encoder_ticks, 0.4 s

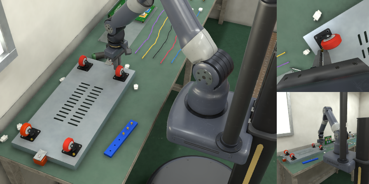R joints 15 47 92 0 41 -4, 490 -118 30, 0 0 -100, 21 98 0, 8. Torso joints 582. Base. Camera -57 944 1049, 27 -66 -70, -92 -39 0
2224,2585,3093,2049,2511,2007,8,582,0,0,2048

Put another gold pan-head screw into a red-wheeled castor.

2223,2584,3096,2049,2510,2008,0,582,0,0,2048
